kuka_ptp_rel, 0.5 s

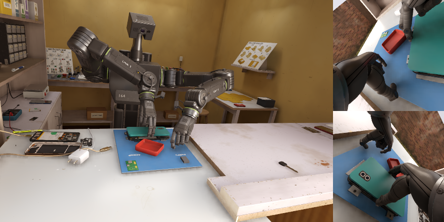R joints 123 7 -117 108 75 -64 96, 480 56 32, 3 -8 -100, 99 15 2, 71, tips 13 -2 105, 20 82 105, 5 82 105, -8 34 48, -18 34 44. L joints 108 50 -112 103 88 -43 19, 559 163 7, 1 -1 -100, -80 60 -1, 34, tips 12 -7 92, 12 -71 94, 5 -36 63, -8 -34 55, -18 -33 50. Torso joints 667. Base. Camera 1260 -37 375, -93 19 -31, 16 98 12

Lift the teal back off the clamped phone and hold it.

R: PTP_REL {A1 0.40, A2 0.21, A3 0.48, A4 0.00, A5 0.63, A6 -0.31, A7 -0.51}
R: GRIP(56.3)
L: GRIP(37.0)
L: SET_index({index_x 0.6, index_y -1.0, index_z 0.1})
